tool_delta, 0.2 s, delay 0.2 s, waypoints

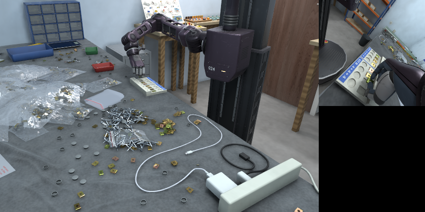R -95 481 1267, 1 100 0, 47 0 -88, 3, tips 15 27 90, 15 48 91, 5 37 58, -8 35 51, -18 34 46. Base. Camera 512, 0 45 89, 100 -1 0

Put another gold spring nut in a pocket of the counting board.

R500504510501500501497t500502499i500498499m500500499r500500499l500500499
